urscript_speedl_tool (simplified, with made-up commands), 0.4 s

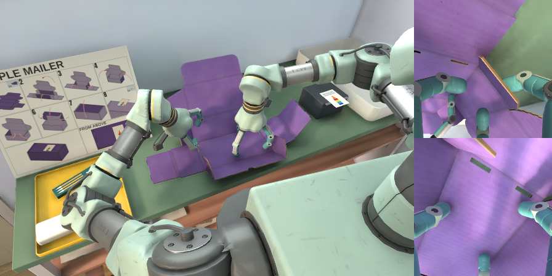R 134 649 594, 0 100 0, 34 0 -94, 100, tips 0 -57 146, 52 30 145, -49 31 145. L -43 621 612, 40 82 41, -91 29 31, 47, tips 0 32 133, 27 -16 133, -26 -16 133. Base. Camera 665, 0 73 69, 100 0 0

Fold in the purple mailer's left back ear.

right: speedl(in_tool([0.000, 0.000, 0.000, 0.00, 0.00, 0.00]), a=5)
right: rq_move(102)
right: set_thumb([0.000, 0.000, 0.000])
right: set_index([0.000, 0.000, 0.000])
right: set_middle([0.000, 0.000, 0.000])
left: speedl(in_tool([-0.017, -0.079, 0.059, 0.00, 0.00, 0.00]), a=5)
left: rq_move(174)
left: set_thumb([0.000, -0.004, -0.001])
left: set_index([0.000, 0.000, 0.000])
left: set_middle([0.000, 0.000, 0.000])
set_base([0.000, 0.000, 0.000])
